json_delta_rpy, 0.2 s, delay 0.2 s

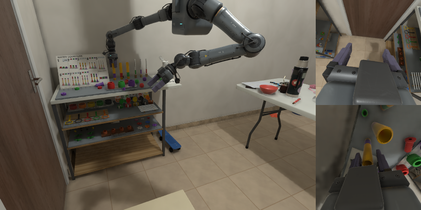R 524 -567 973, 0 0 -100, -65 76 0, 47. L 357 321 1024, 78 0 -62, 0 -100 0, 94. Base. Camera 584 1218 1326, -25 -88 -41, -96 28 0

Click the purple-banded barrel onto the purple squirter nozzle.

{"right": {"position": {"x": -0.3, "y": -0.3, "z": -0.3}, "grip": 0.07}}
